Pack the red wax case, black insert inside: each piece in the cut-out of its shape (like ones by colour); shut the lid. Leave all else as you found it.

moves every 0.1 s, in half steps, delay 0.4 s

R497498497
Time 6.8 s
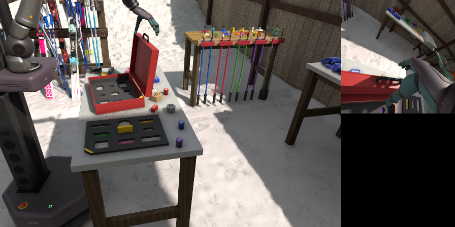C532 R468583591500600500600500499096t515488623i521606624m504606625r487607622l472604602e368509541

hold
Ri501500500r500489501l500498501
Ri502500500m501500500r500458494l502476507
Rm502500500r502436467l506446496
Rr503448447l507438468
Ri501500500r502476454l504461454
Rr501496475l502487462
Rr500500493l500501483
Rt500501500i500499500m500499500r500500496l501500495
R498498499500492500500t500512501i500485501m500488500l501500498
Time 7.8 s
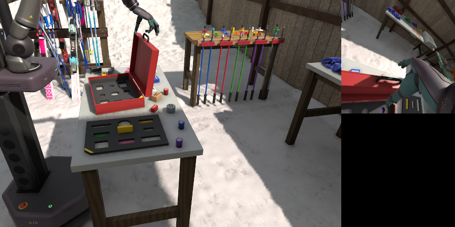C532 R468583591500600500600500499096t515488623i523606624m506606625r489543592l477551599e368509541

R498496501500478500500i500485501r500500499
R499494504501464498500t500514501i500487500m500488500l500500499
R499494504501454498500t500512500i500489500m500488500
R497494503501452498500t500513500i500488500m500488500
R497494503500452500500t500513500i500488500m501488500
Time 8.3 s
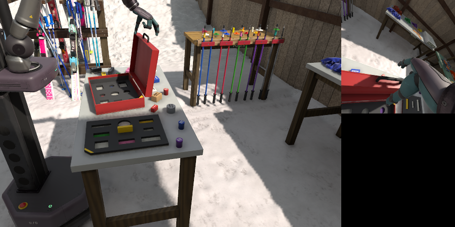C532 R468583591500600500600500500096t515491624i524601625m506603625r490540566l479539561e368509541

R497494503500462500500t500512500i500489500m501488500
Rt500510500i500495500m500489500
R498496499502488499500t500502500i500496500m500495500
Rt500502500m500497500
Rt500502499i500497499m500498499
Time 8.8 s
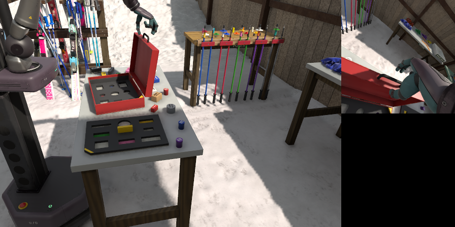C532 R468582593500600500597500526055t515512624i524579625m506583625r490540566l479539560e370509535

Rt501514498i499492499m500493498r500501498l500501498
R499498498500500500500t500505499i500497499m500497499r500500499l500500499
R499510498t500499501i500501501m500500501r500500501l501500500
R500526500499500502500i501505501m500503501r500500501
R488532497m500503501
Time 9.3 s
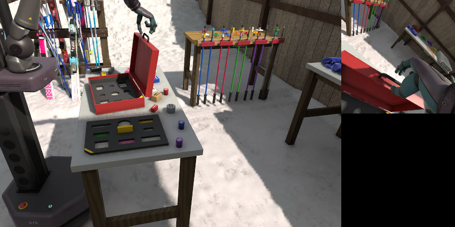C532 R468582593501600500593499536038t515520624i524572625m506573625r490540566l479539560e371509533

R472526490t500498500
R451510482
R435498473
R428494469
R424494468
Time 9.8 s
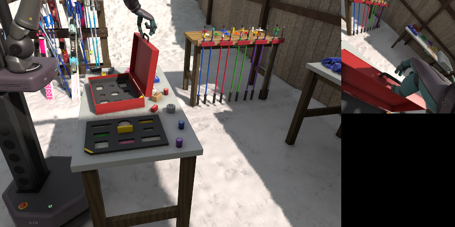C532 R468585593500600500593500536034t515522625i524572625m506572625r490540566l479539559e372509533

R422496467m500499500
R420498468i499498500m500498500
R420500466
R422504467
R426506468
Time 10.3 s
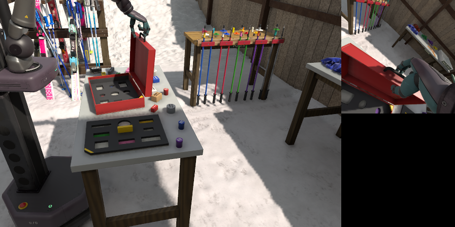C532 R457586589500600500593500536037t515521624i524573626m507573626r490540566l479539559e362505530

R431508472i500498499m500501500
R446508478m500501500
R465504486
hold
Ri501500500
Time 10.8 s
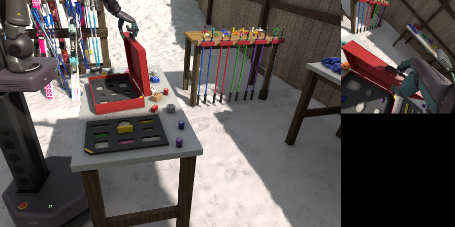C532 R444586584500600500593500536036t515521624i523573626m506572626r490540566l479539559e349501527

hold
hold
hold
hold
R497498497i500500501
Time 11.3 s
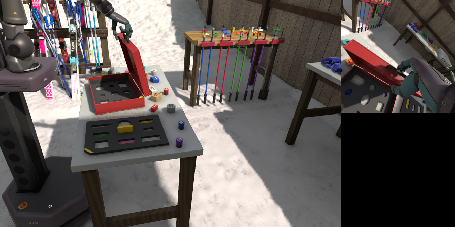C532 R436587581500600500593500536036t515521624i524572625m507573626r490540566l479539559e342499527

R495496494
hold
Ri499500500
R497498497
hold
Ri500499499
Rt500499500i500500499m500501500
R508492502t500490500i500510499m500510500
R521480506i500512499
R528464510i500510500
R523450507i500502500
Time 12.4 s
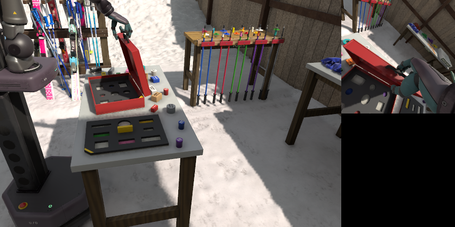C532 R436587581500600500593500536036t515521624i524573625m507573626r490540566l479539559e342499526

R513452504i500499501
R504464501
hold
hold
hold
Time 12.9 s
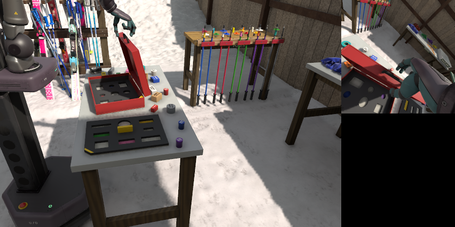C532 R440583582500600500593500536056t515512624i524584625m507582626r490540566l479539559e344500527

R499498498
hold
R499496498
R499488498e501490498
R497476497e501478498
R497462497e501462498
R497448497e501450498
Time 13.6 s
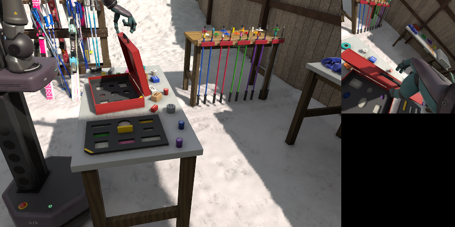C532 R440579583500600500593500536056t515511624i524583626m507583626r490540566l479539559e343500527

R499436498e498442499
R499426498e496440499
R499428498e496440499
R497436497e498440499
R497436497e500440500
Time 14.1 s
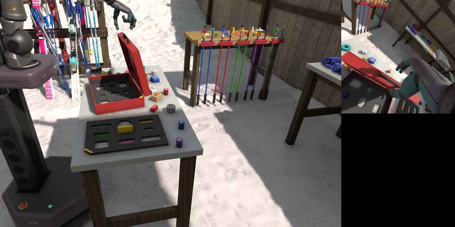C532 R440573583500600500593500536056t515511624i524583626m507583626r490540566l479539559e343495526

R497440497e500440500
R499438498e500440500
R499442498e502440501
R499440498e502440501
R497438497e500440500
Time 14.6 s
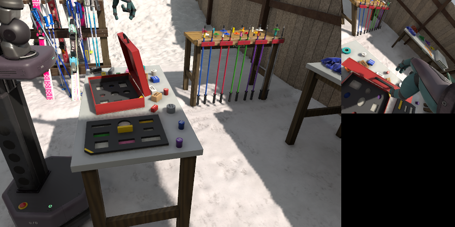C532 R440562582500600500593500536056t515511624i524583626m507583626r490540566l479539559e343484526

R497436497e500440500
R497436497e498440499
R499440498e500440500
R499440498e500440500
R499440498e500440500
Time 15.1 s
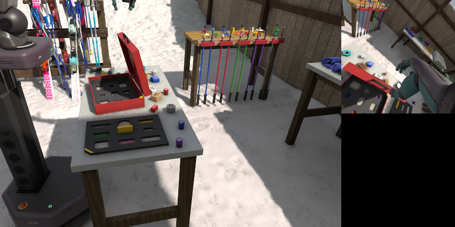C532 R441550582500600500593500536056t515511624i524583626m507583626r490540566l479539559e343473526

R497440497e500440500
R497440497e500440500
R497440497e500440500
R497444497e502440501
R497452497e504440501
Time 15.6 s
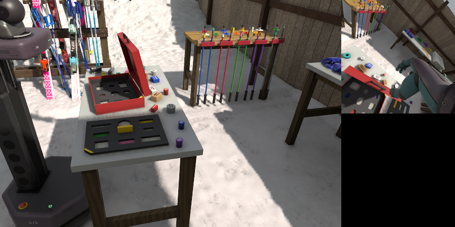C532 R441538582500600500593500536056t515511624i524583626m507583626r490540566l479539559e343462526

R497464497e504454501
Re504470501
hold
hold
hold
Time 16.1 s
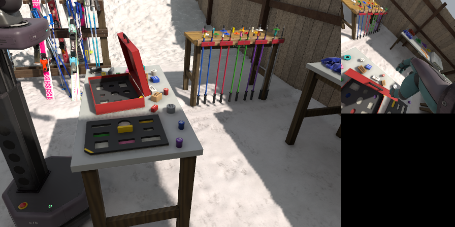C532 R440529582500600500593500536056t515511624i524583626m507583626r490540566l479539559e343450526

hold
B503501504
R499496498 B513505515
B527510532
B540516548
B550521561
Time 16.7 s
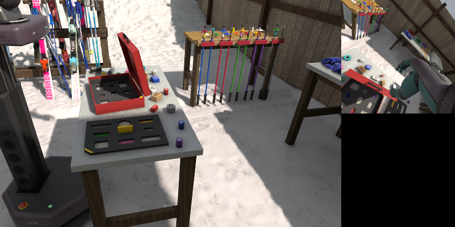C532 R440526582500600500593500536056t515511624i524583626m507583626r490540566l479539559e344447526

B556524569
B559525572
B557524570
B551521563
B541517552
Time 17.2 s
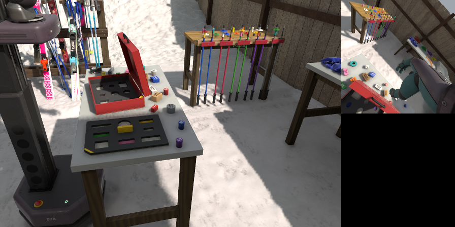C532 R448526607500600500587500550056t515511624i524582626m507583626r490540566l479539559e358447536

B529512537
B516507519
hold
hold
hold
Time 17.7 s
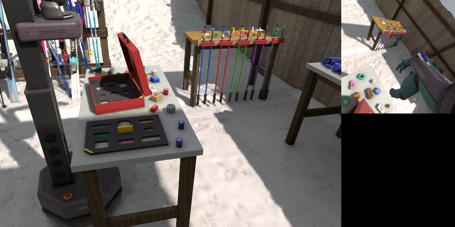C532 R453527645500600500575501567056t515511624i524582626m507583626r490540566l479539559e381446558

hold
hold
hold
hold
hold
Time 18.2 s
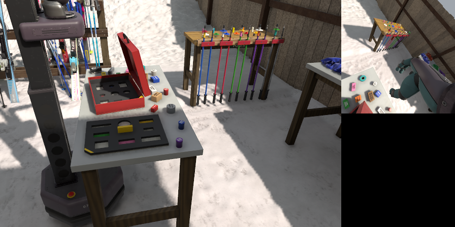C532 R452526650500600500572500569056t515511624i524582626m507583626r490540566l479539559e383446562

R497484495t500493500i500507500m500507500
R495476496t500485500i500514500m500514500
R488490497502498501500
R480520496503496503500
R472556496505494506500
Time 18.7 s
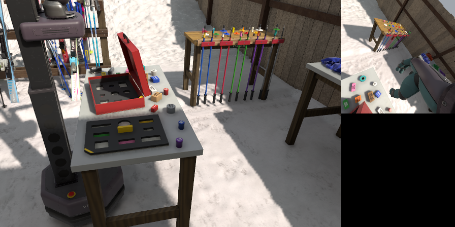C532 R452526651500600500572500569056t515511624i524583626m507583626r490540566l479539559e384447562

R466584496505494506500
R461610497505494506500
R455628497507492506500
R451640496507492506500
R447646497508492507500
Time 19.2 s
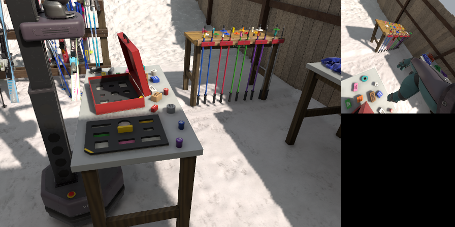C532 R449529651498600501571500571085t515496624i524596626m507596626r490540566l479539559e383446562

R440646499508494509500
R435644502510496509500
R428642504509498511500
R421638506509500511500
R415632507511504512500
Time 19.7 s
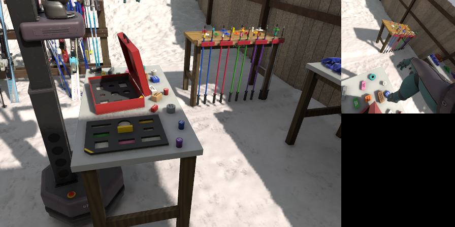C532 R441553651494600505568500574085t515496624i524596626m507596626r490540566l479539559e389448566

R410628507513506512500
R408624509513508512500
R407624511515508515500
R405624510516508515500
R404622510520506518500
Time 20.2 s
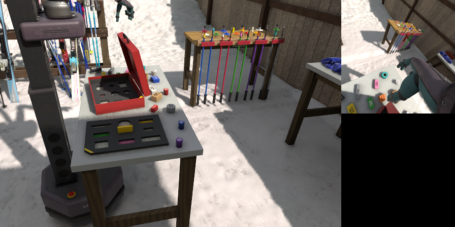C532 R427580654486598511567501574085t515496624i524596626m507596626r490540566l479539559e394453584

R400622508520508518500e514616625
R398620508518512518500
R396620507516516515500
R394618507515520513500
R394620505512524510500
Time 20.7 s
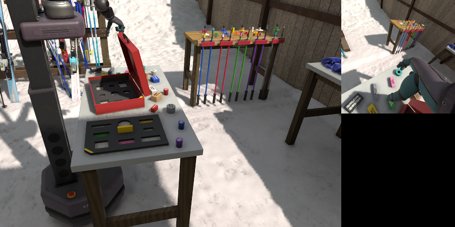C532 R409604657478595522570500571085t515496624i524596626m507596626r490540566l479539559e395467609

R395620503510526507500
R399622504508526507500
R401624503509526505500e428654562
R414626502507522504500e432652547
R429622500505520504500
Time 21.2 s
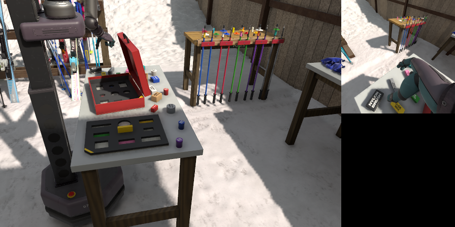C532 R389626660472590534578500563085t515496624i524596626m507596626r490540566l479539559e393492630

R452608499
R473586499504508501500
R488556497
hold
R497512497500500500500
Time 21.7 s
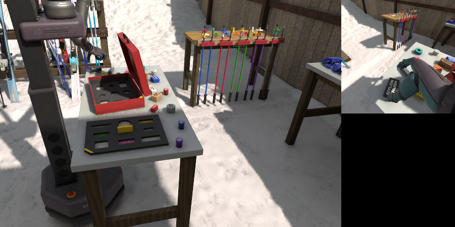C532 R373650661475587542587500550085t515496624i524596626m507596626r490540566l479539559e381521642

hold
hold
hold
R501498498
hold
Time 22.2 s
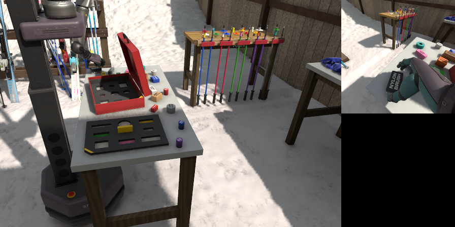C532 R370659661476586544588500548085t515496624i524596626m507596626r490540566l479539559e378533644

hold
hold
R502510501500488500500
R504524501500480500500
R504536501500478500500
R502542499
R500532500
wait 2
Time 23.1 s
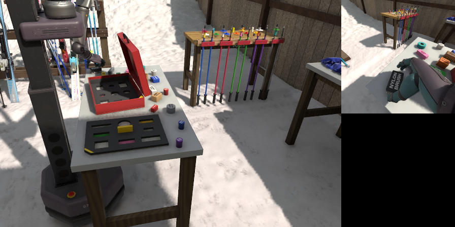C532 R370660662474587543586500551085t515496624i524596626m507596626r490540566l479539559e379534644

R501502498
hold
hold
hold
hold
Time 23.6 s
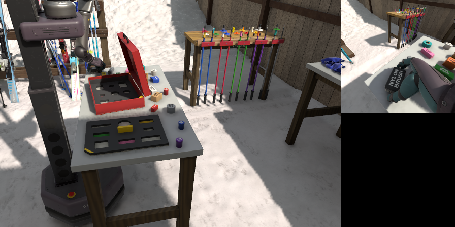C532 R371666662471587541582500557085t515496624i524596626m507596626r490540566l479539559e379539643

Rt500506500i500496500m500496500
hold
Ri500496500m500496500
Rt500505500i500496500m500495500
Rt500505500i500496500
Rt500505500i500496500m500495500
Ri500499500m500498499
Rt501515500i500494500m500494499r500500498l500500498
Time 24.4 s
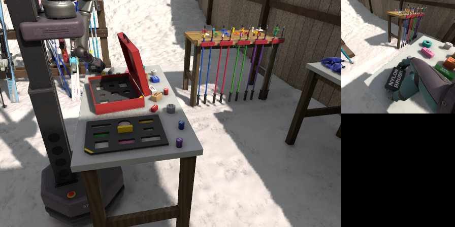C532 R371666662471587541582500557076t515502624i524593626m507593626r490540566l479539559e379539643

Rt501525498i499489500m500489498r500500497
Rt501528498i499487500m499487499l500500497
R501488498500502500500t501528497i499485500m499485498r500500497
R501472496500504500500r500500497l501501498
R504458493500512500500t502528497l501501498
R510452488500524500500r500500497l501501498e498460501
R514458481500536500500
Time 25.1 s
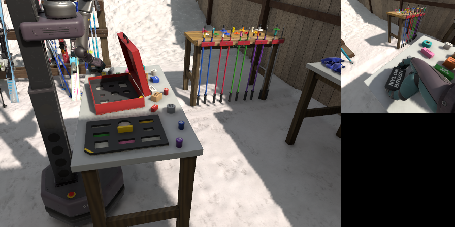C532 R371666662471587541582500557068t515506624i523590625m506589625r490540563l479539557e379539643

R517466478502544501500r500501497l500500498
R520474475500548500500
R524478474500550500500r500501498l500500498
R530478469500552500500
R538476461501552498500
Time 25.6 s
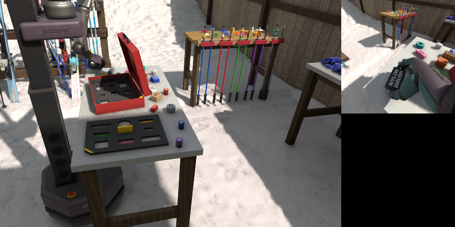C532 R372659660477587544589500546068t515506624i523589625m506589625r490540559l479540554e379534643

R550472448501554498500r499501499l500501499
R566466432500554500500
R578466418500554500500
R584466412500554500500r500501499
R586472410500554500500
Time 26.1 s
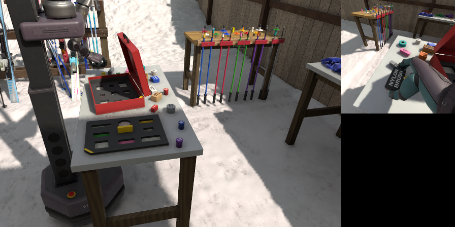C532 R378655656491587549598500518068t515506624i523589625m506589625r490541557l479540552e382532643

R584474410500554500500
R584478410500554500500e566486480
R582480409500554500500
R580482411500554500500
R579482413501554498500
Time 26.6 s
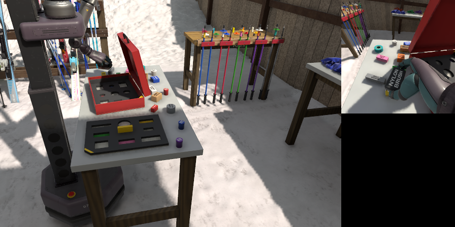C532 R394649640510587549598500480068t515506624i523589625m506589625r490542556l478541551e393529641

R576486416501554498500
R573490419500554500500
R568498424500554500500
R562504430500556500500
R552512442498552499500
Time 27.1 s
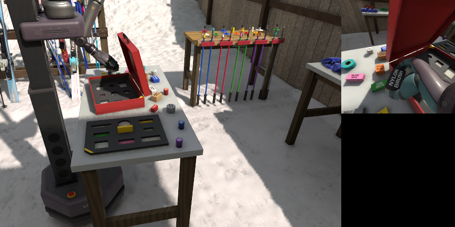C532 R410645624526587543585500447068t515506624i523589625m506589625r490542556l478541551e406526637

R542522456500550500500
R530534467500546500500
R524548476500546500500
R516558482500540500500
R512564489500530500500
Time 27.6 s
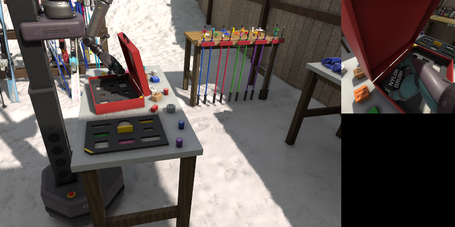C532 R423646610539587531561500421068t515506624i523589625m506589625r490542556l478541551e419525629

R507554492
R502536494500508500500
hold
hold
hold
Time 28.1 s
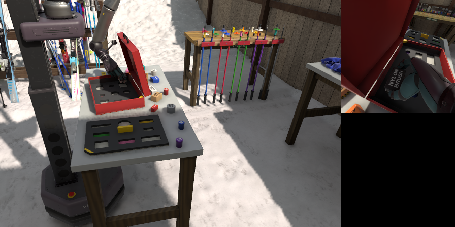C532 R427655606546586520539500408068t515506624i523589625m506589625r490542556l478541551e426532625

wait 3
R499508498500498500500
R497516497
R497524497501496498500
R497526497
R499520498
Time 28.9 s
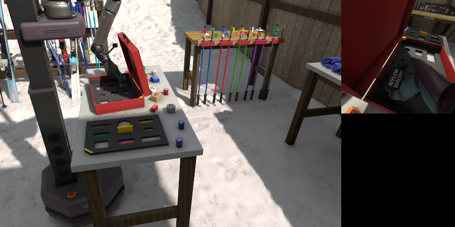C532 R427659606547586518537500407068t515506624i523589625m506589625r490542556l478541551e426536625

R499512498500500500500
R499504498
hold
hold
Rt501521498i499489500m500489499
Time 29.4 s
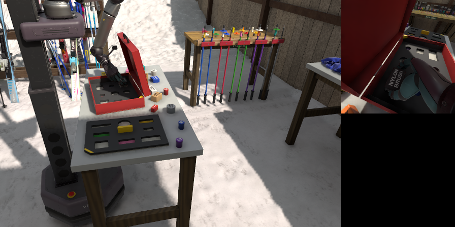C532 R427663606547586519538500408068t515506624i523589625m506589625r490542556l478541551e425540625

R498496499t500507500i500496500m500496500
R499494498t500499500i500501500m500501500
R499490498t500497500i500503500m500503500
R499480498t500496500i500505500m500505500
R498466499t501491500i500510500m500509500r500500503l500500503
R496450507t500493500i500506500m500506500r500499504l500499503
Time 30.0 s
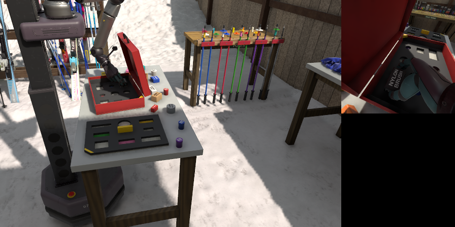C532 R427663606547586519538500408070t515505624i523590625m506589625r490542556l478541551e425541625

R490436520499500504500i500502500r500498507l501498506
R481428544500500506500r500499504l500499504
R472426569499500510500r500500504l500500503
R464428596498502514500t500501500r500500502l500500502
R460434616497504518500r500500502
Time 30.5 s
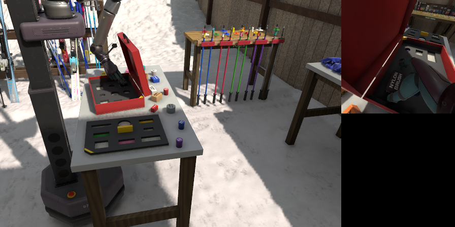C532 R427658606547586519538500408088t515495624i523599626m506598625r490542559l478541554e425537625

R464444633498512522500r500500502
R474454640497518524500r500500502l500500501
R490462641499524527500r500499501
R510470632499526527500r500499501
R541476616500524527500
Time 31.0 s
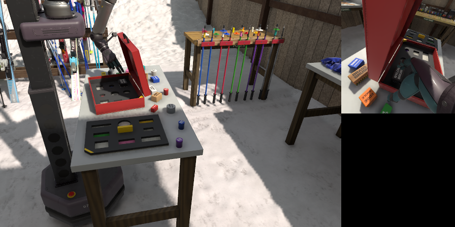C532 R422646619541589518537501407087t515496624i523598626m506598625r490541564l478540558e425523625

R572480596501518525500
R605484568501512525500l501499501
R629488544502506523500
R641498516503502524500
R640510492504500522500
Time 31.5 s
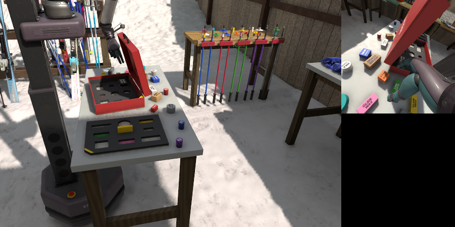C532 R421639647526596511522505403087t515496624i523598626m506598625r490540566l478540559e427520623

R625526465503502520500
R603542440503504520500
R578558416501508517500
R559570403502510515500
R542572406502510513500
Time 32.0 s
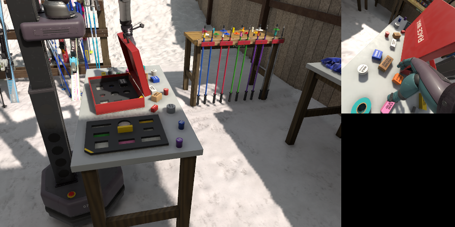C532 R445639653511599511517509402087t515496624i523598626m506598625r490540566l479539560e437523614

R529570421501508511500
R517560447502506507500
R509552469
R502534486
hold
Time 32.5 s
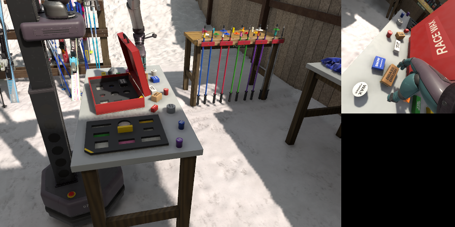C532 R458650639501599512511512401087t515496624i523598626m506598625r490540566l479539560e447530601

hold
hold
hold
hold
hold
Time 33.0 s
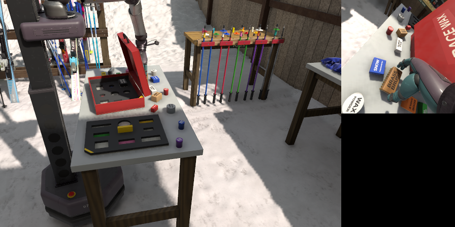C532 R460658634499599512508513401087t515496624i523598626m506598625r490540566l479539560e449537598

R499500498t500494500i500505500m500505500
R499502498
R499504498i500504500
R499506498m500502500
R499512498
R499520498500502500500
R501530498
R501536498
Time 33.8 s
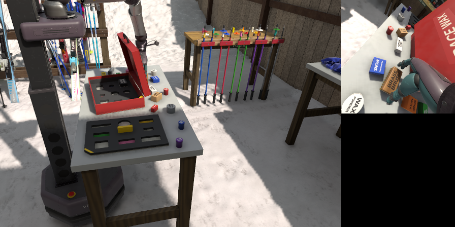C532 R460659634499599512508512401096t515490624i523603625m506603625r490540566l479539560e449537598

R499530498500502500500
hold
Ri501502499
hold
Ri500502499
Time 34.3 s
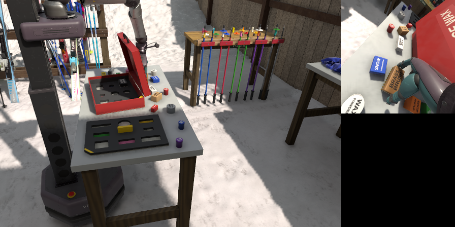C532 R460663634499599512508512401096t515490624i523601626m506603625r490540566l479539560e448541599

hold
Rt500504501i500505499m500495500
hold
hold
Ri500501500m500495500
